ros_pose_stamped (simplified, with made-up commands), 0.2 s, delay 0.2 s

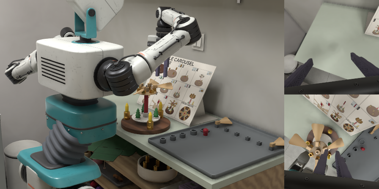R 459 0 243, -5 -2 -100, 41 -91 0, 25. L 371 474 159, 47 17 -87, 34 -94 0, 128. Base. Camera -683 -1168 618, 64 72 -28, 75 -66 2
right_pose: {position: {x: 0.4590, y: 0.0002, z: 0.2433}, orientation: {x: 0.977, y: 0.212, z: -0.029, w: 0.006}}
right_gripper: {position: 0.0246}
left_pose: {position: {x: 0.3710, y: 0.4745, z: 0.1587}, orientation: {x: -0.951, y: -0.167, z: -0.256, w: 0.043}}
left_gripper: {position: 0.1280}
base: {forward: 0.0000, left: 0.0000, turn_left: 0.000}

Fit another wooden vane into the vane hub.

right_pose: {position: {x: 0.4873, y: -0.0912, z: 0.2142}, orientation: {x: 0.987, y: 0.163, z: -0.011, w: 0.003}}
right_gripper: {position: 0.0264}
left_pose: {position: {x: 0.3710, y: 0.4744, z: 0.1586}, orientation: {x: -0.951, y: -0.168, z: -0.255, w: 0.044}}
base: {forward: -0.0001, left: 0.0000, turn_left: 0.000}
